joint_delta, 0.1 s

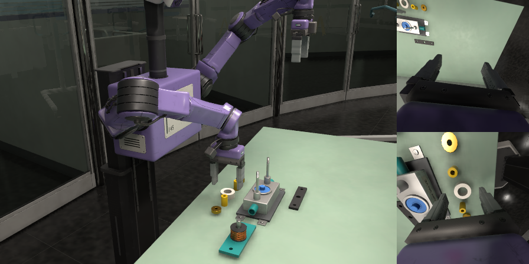R joints 125 40 56 130 -52 -79 9, 361 -112 51, 0 0 -100, -100 -4 0, 73. L joints 153 35 54 76 9 -139 86, 475 242 393, 0 0 -100, 0 100 0, 94. Torso joints 684. Base. Camera 793 -1079 609, -45 82 -35, 88 47 -3

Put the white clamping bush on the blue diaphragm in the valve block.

R494499497500491505498500 B500500500
